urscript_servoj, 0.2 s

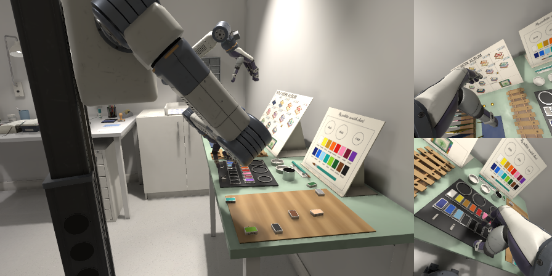R joints 40 9 -91 105 5 -108 108, 377 43 53, 0 0 -100, 94 -34 0, 25, tips 15 19 124, 15 74 125, 6 43 74, -10 40 66, -21 39 59. L joints 57 49 -38 113 50 -94 42, 569 258 349, 0 0 -100, -100 0 0, 96, tips 15 12 123, 21 -106 124, 4 -106 125, -13 -107 122, -28 -104 102. Torso joints 780. Base. Camera 36 -726 398, 32 91 -28, 94 -34 -3
servoj([0.7041, 0.1504, -1.5959, 1.8303, 0.0886, -1.8820, 1.8840]) # right
rq_move(189) # right
set_thumb([0.015, 0.019, 0.124]) # right
set_index([0.015, 0.074, 0.125]) # right
set_middle([0.006, 0.043, 0.074]) # right
set_ring([-0.010, 0.040, 0.066]) # right
set_little([-0.021, 0.039, 0.059]) # right
servoj([0.9879, 0.8609, -0.6693, 1.9647, 0.8798, -1.6394, 0.7298]) # left
rq_move(0) # left
set_thumb([0.015, 0.012, 0.123]) # left
set_index([0.021, -0.106, 0.124]) # left
set_middle([0.004, -0.106, 0.125]) # left
set_ring([-0.013, -0.107, 0.122]) # left
set_little([-0.028, -0.104, 0.102]) # left
set_torso([0.780])
set_base([0.000, 0.000, 0.0000])

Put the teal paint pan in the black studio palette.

servoj([0.6874, 0.3060, -1.6296, 1.9943, 0.0652, -1.8943, 1.9211]) # right
set_ring([-0.010, 0.041, 0.066]) # right
servoj([0.9872, 0.8617, -0.6693, 1.9659, 0.8795, -1.6396, 0.7301]) # left
set_base([0.000, 0.000, -0.0001])
